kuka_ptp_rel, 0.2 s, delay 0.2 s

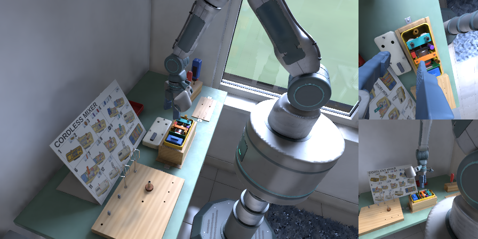R joints 9 39 120 6 26 -59, 460 -60 950, -9 6 -99, -69 71 11, 62. Torso joints 319. Base. Camera 351 767 1661, 8 -75 -66, -97 -20 10

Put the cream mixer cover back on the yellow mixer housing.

PTP_REL {A1 -1.76, A2 3.17, A3 -3.40, A4 1.45, A5 -1.36, A6 13.91}
